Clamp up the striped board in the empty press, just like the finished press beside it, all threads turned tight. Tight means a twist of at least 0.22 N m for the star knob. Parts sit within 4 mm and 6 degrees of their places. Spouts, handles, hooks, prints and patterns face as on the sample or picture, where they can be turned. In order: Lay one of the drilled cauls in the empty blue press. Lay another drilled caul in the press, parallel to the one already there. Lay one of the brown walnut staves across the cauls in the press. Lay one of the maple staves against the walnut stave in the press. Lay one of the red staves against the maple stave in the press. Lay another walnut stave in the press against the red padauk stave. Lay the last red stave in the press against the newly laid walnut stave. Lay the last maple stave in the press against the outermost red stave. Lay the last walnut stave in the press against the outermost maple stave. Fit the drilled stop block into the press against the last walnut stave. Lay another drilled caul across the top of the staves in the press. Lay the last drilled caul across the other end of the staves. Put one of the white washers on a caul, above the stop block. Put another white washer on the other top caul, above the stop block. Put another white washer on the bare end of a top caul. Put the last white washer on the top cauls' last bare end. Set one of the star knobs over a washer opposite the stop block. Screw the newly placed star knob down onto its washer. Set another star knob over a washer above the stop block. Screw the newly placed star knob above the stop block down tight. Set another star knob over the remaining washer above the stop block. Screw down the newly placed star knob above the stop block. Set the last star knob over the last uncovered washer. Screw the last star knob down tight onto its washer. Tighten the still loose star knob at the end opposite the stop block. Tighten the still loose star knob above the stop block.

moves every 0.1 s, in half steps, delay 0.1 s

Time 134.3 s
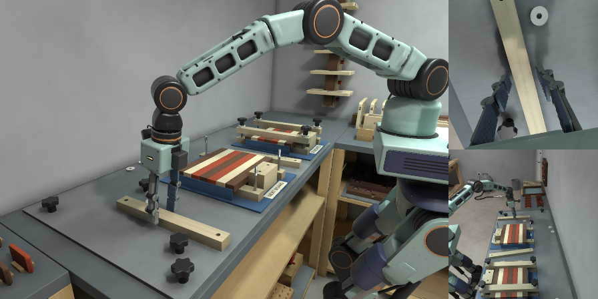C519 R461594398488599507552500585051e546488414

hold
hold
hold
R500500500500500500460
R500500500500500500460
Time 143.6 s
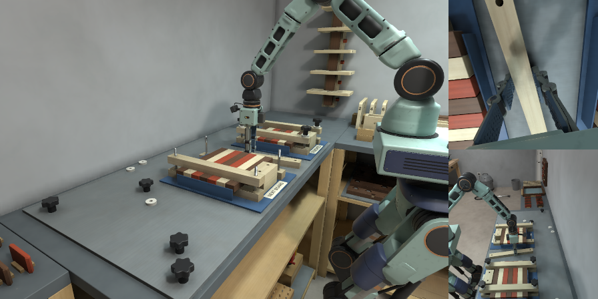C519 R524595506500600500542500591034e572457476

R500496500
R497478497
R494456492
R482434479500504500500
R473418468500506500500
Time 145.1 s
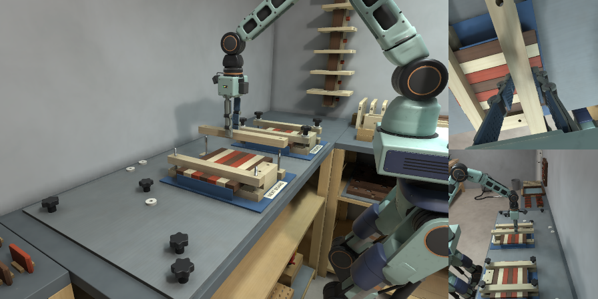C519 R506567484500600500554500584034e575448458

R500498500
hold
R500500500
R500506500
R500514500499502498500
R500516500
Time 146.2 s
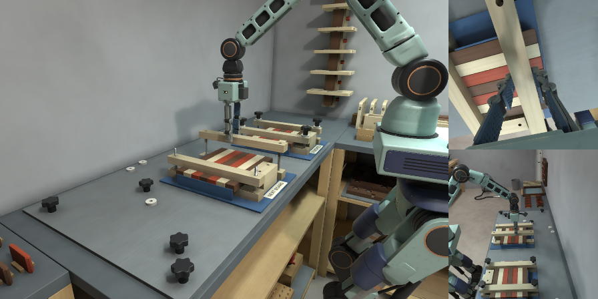C519 R506570484501600500555500584034e573449459

R500516500
R500534500
R500546500498500501500
R500546500
R500532500
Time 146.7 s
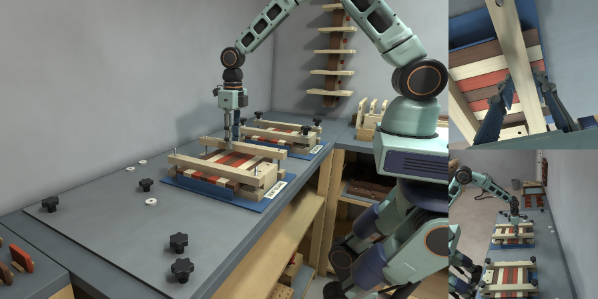C519 R506578484500600499555500584034e570452460

R500520500
R502508499
hold
R500500500500500500500
hold
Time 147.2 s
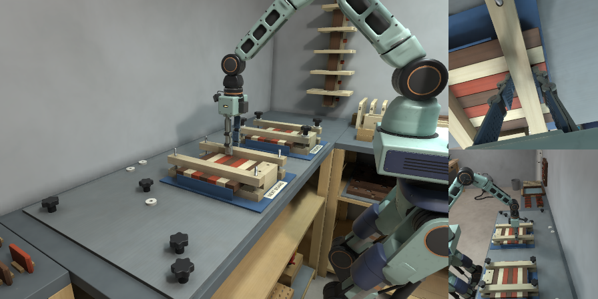C519 R506581484500600499555501584034e568453461

R500500500500500500510
hold
hold
hold
R500498500
R500480500
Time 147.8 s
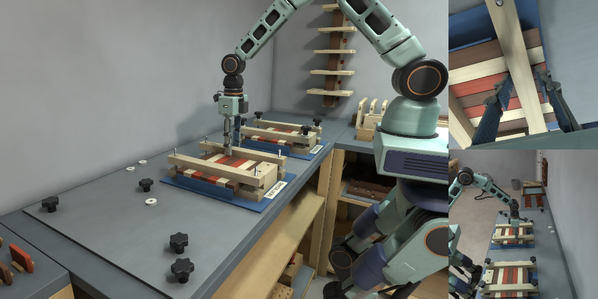C519 R506581484500600499555501584044e568453461

R500458504
R504450524501504502500
R508454549503508503500
R511460578505514507500
R514470594506516508500
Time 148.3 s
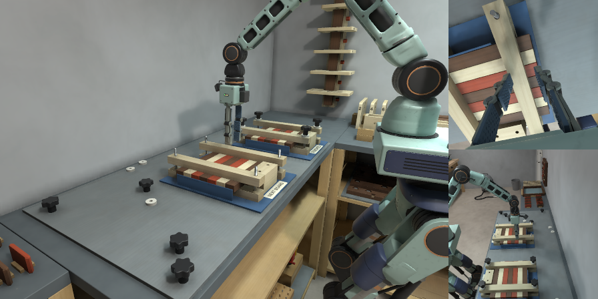C519 R507570491498600501558500581044e575449462

R513476603508518509500
R514480605508518509500
R514480605508518509500
R515480607510518509500
R513480603509518507500
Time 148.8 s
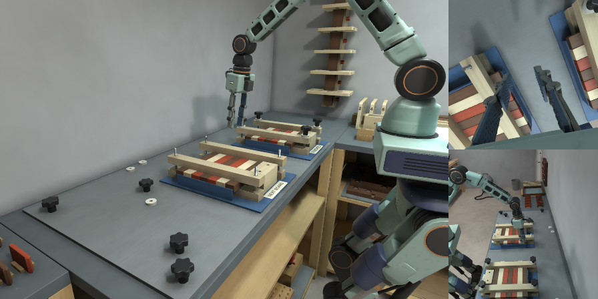C519 R511564520490599509571501570044e579448469

R514480605509518507500
R514482605510518509500
R515484607512518508500
R514490605511518506500
R515496607511518506500
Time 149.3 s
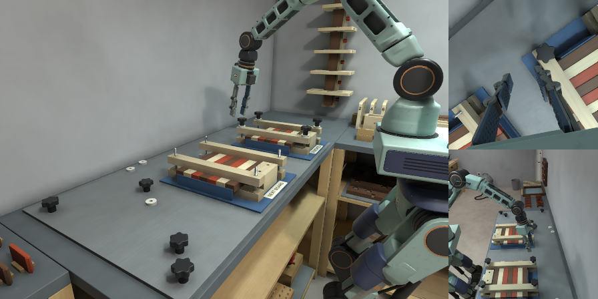C519 R515559549486597520582500557044e579453478

R514510605511518506500
R514520605511518506500
R515530602511518506500
R514538600513516505500
R513540599513516505500
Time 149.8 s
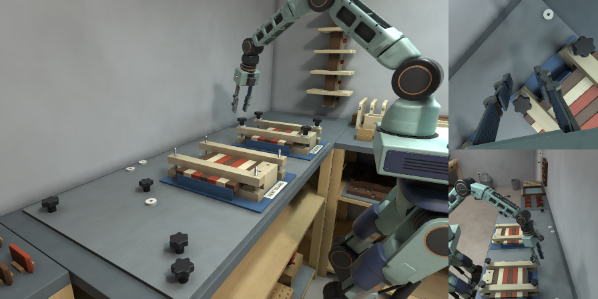C519 R519564578485594532591500542044e575465490

R513542599513518505500
R513544599513518505500
R513546597512516503500
R512550595512516503500
R510552585510514504500
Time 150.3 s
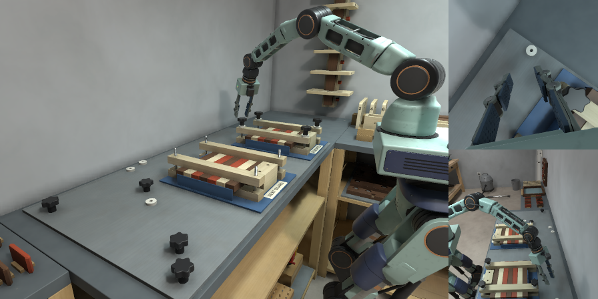C519 R523576605488589544596499527044e572486503

R507546558508510503500
R503536533505506502500
R499520513
hold
hold
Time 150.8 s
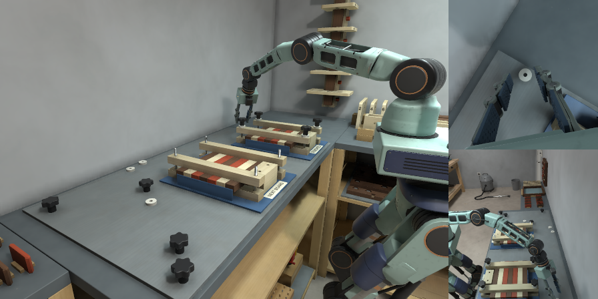C519 R524585616490587548598500521044e572498508

hold
hold
hold
R499512503
R499528507502500499500
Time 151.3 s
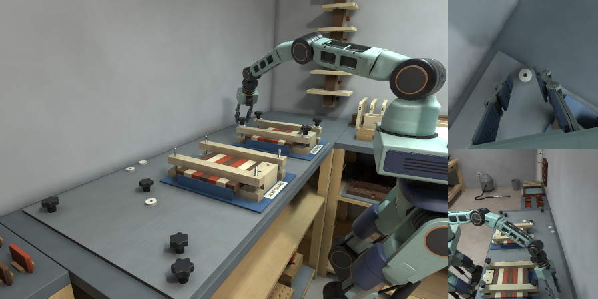C519 R524586616490587549598500521044e572499509

R498538510
R498540510
R499532509
R499522507
R497510503500498500503
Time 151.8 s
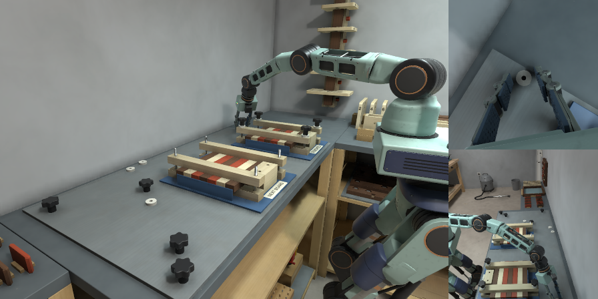C519 R524595618490587549598499521044e572509511

hold
R500500500
hold
hold
hold
R500500500500500500460
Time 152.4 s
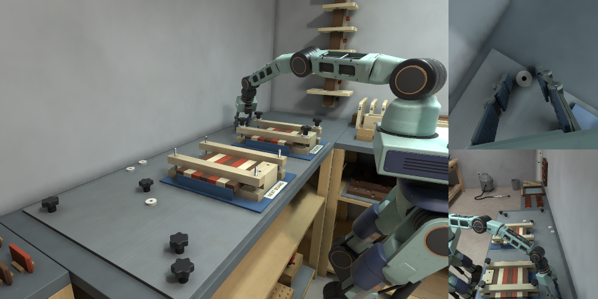C519 R524596618490587549598499521047e573509511

R500500500500500500460
R500500500500500500460
R500500500500500500465
hold
hold
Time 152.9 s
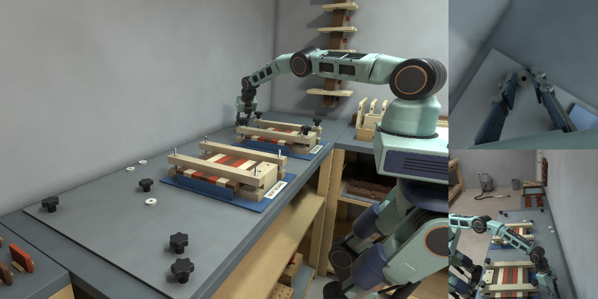C519 R524596618490587549598499521029e573509511

R499488498
R500468496
R499446481500498500500
R499432452500496500500
R497426427500492500500
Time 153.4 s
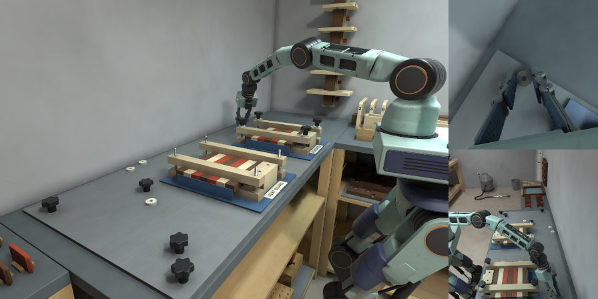C519 R523587616489586549597500522029e572502509

R498428414499490498500
R500440409497490499500
R500448402497490499500
R498452399497490499500
R498454399499488498500
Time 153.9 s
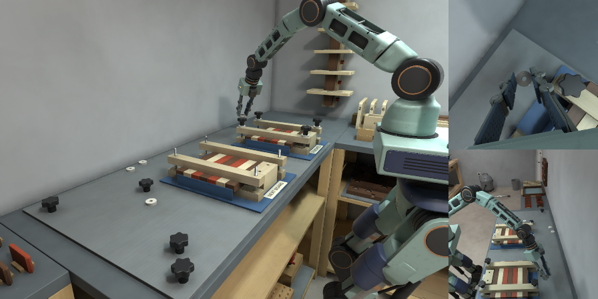C519 R523568588483586548595500532029e573465488

R499458400499488498500
R500458398497488499500
R499468396497488499500
R498484392499488498500
R497496390499488498500
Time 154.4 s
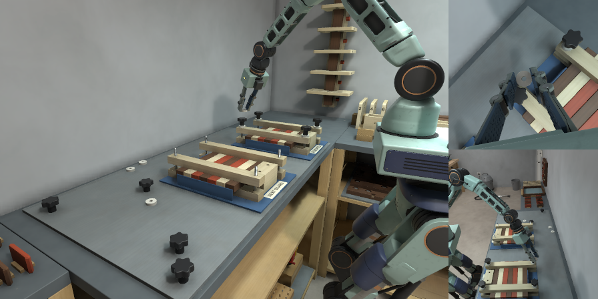C519 R523559563478586546590500543029e579450473

R497500390499488498500
R497500390497488499500
R499500390497488499500
R499502390499488498500
R498502388499486498500
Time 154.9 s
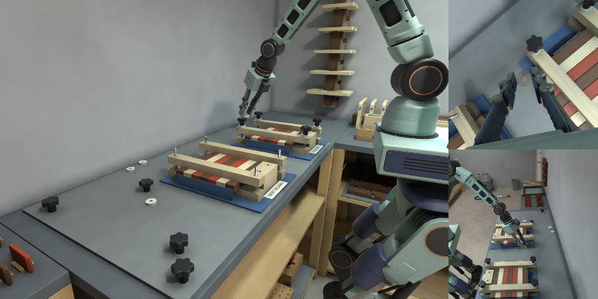C519 R522559532473586543585500553029e585440455

R496502389499486498500
R499502390499488498500
R499502390500488500500
R497502386500486500500
R498502388499486498500
